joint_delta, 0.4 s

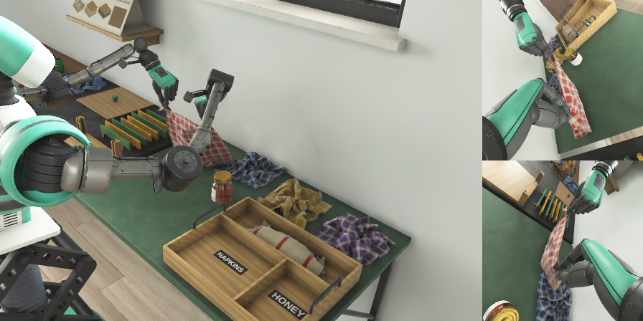R joints 78 24 -47 71 79 -82 -45, 622 -77 230, 15 -3 -99, 21 98 0, 0, tips 14 39 125, 16 53 126, 7 45 63, -10 43 56, -22 42 51. L joints 77 27 -41 64 83 -90 -60, 624 146 225, 13 1 -99, -9 100 0, 0, tips 15 -36 125, 18 -50 125, 6 -45 63, -10 -43 56, -22 -42 51. Torso joints 238. Base. Camera -244 -1051 888, 62 58 -52, 70 -71 5

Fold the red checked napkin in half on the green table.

R502500500499501498501500t503520492i504480492m500500500r500500500l501500500 L501501500501501500501500t501479492i502518492m500500500r499501500l500500500 B500500500
